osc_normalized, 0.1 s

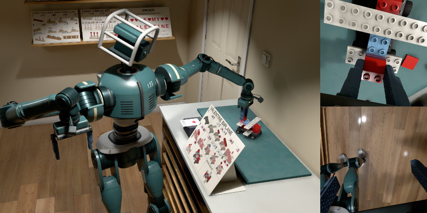R 330 -383 415, 0 0 -100, -2 -100 0, 110. L 85 737 117, 0 0 -100, 29 -96 0, 30. Base. Camera 1366 -686 1136, -75 48 -46, 53 85 1

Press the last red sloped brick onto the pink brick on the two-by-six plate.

[0.000, 0.000, 0.000, 0.000, 0.000, 0.000, -1.00, 0.000, 0.000, 0.029, 0.000, 0.000, 0.000, 0.63, 0.000, 0.000, 0.000]
